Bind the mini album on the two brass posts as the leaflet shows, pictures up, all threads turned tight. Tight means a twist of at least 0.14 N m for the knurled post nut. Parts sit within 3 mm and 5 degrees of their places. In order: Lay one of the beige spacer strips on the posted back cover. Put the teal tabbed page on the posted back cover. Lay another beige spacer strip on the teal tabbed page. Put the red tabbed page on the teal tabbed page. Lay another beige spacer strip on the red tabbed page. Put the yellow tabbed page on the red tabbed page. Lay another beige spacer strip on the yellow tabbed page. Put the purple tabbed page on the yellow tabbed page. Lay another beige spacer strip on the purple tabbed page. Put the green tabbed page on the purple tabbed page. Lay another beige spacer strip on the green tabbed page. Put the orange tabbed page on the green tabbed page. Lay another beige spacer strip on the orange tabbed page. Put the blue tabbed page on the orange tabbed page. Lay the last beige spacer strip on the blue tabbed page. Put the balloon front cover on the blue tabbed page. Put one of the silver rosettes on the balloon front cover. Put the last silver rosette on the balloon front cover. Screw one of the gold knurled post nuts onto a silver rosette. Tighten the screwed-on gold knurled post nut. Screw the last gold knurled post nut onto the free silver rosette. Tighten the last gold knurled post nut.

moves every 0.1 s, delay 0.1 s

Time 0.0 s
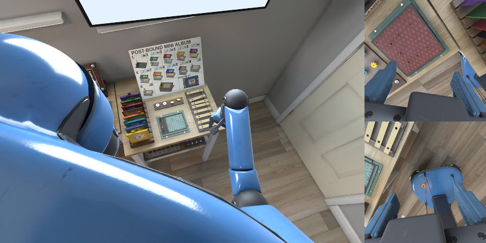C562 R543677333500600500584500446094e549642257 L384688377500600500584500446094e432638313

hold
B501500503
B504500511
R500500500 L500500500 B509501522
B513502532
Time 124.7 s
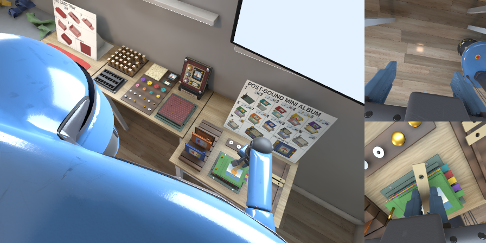C562 R572715308500600500561500421017e555651230 L384688377500600500584500446094e432638314

R472498497500482500500
R473499496500483500500
R475499496500485501500
R482499498500489501500
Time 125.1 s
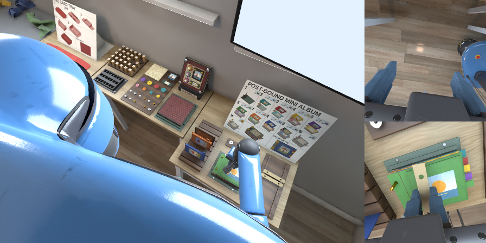C562 R560715306500600500580500440017e553652227 L384688377500600500584500446094e432638313

R489499499500493501500
R495500499
R499500499500499500500
R500500500
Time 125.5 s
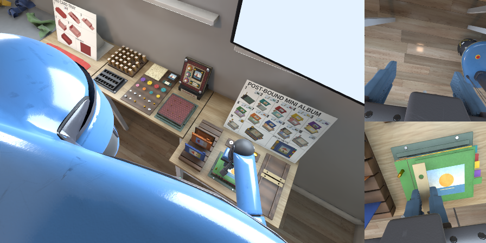C562 R555714305499600500585500447017e553652226 L384688377500600500584500446094e432638313

hold
hold
R496500502
R492501505
R487503509
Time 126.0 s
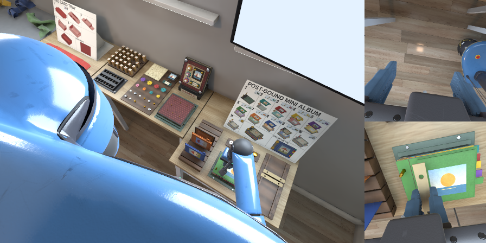C562 R554715306499600500585500448017e552652226 L384688377500600500584500446094e432638314

R483504511501501500500
R485503510
R490503506500500500500
R495505503
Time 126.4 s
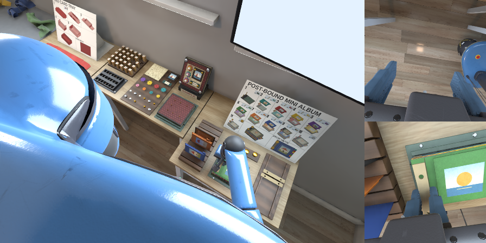C562 R548716310500600500585500447017e552651230 L384688377500600500584500446094e432638313

R498508501
R500512500
R500514500
R500514499
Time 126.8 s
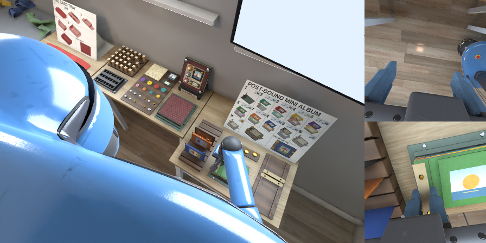C562 R547721311500600500585500447017e551651232 L384688377500600500584500446094e432638314

R500511500
R500506500
hold
hold
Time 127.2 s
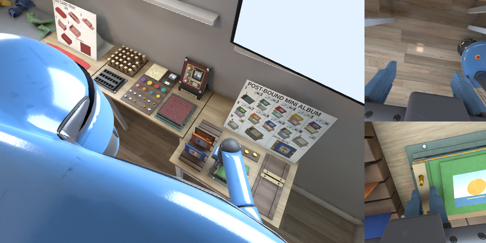C562 R547725311500600500585500447017e551651232 L384688377500600500584500446094e432638313

R500499500500500500510
R500499500500500500506
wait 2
R500499500
R500493500
